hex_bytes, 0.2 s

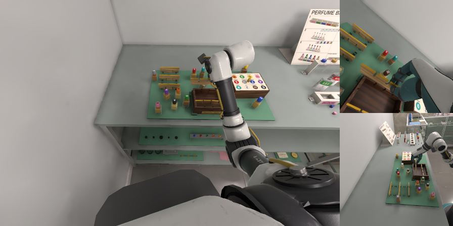R 196 441 500, 0 100 4, 2 -4 100, 0, tips 15 39 124, 24 54 126, 7 54 125, -10 42 58, -22 41 52. Base. Camera 579, 1 82 57, 100 -1 0

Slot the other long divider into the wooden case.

72C72B8D57EC8007E7FFF800800800800800800800800800800800800800800800800800800
